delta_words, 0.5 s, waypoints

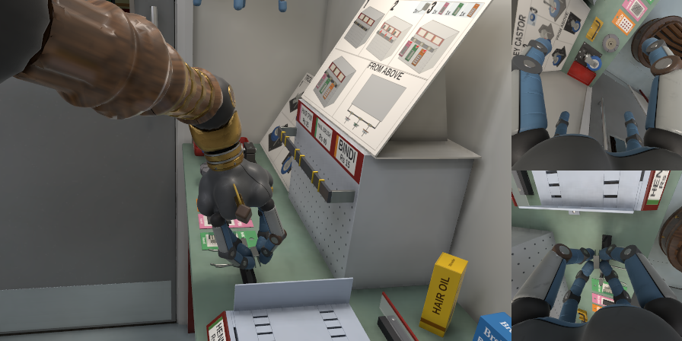R 25 416 646, 31 95 6, -79 22 57, 18, tips 0 -19 177, 19 1 177, 1 18 177, -18 0 177. L -39 15 1190, 0 100 0, -1 0 -100, 195, tips 0 110 179, 110 0 179, 0 -110 179, -110 0 179. Base. Camera 492, 2 37 93, 100 -6 0

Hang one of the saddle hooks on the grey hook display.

R right 45 up 95 away 38 cw 1 close 14t500503499i494496496m497496498r504502498 L right 0 B500500500
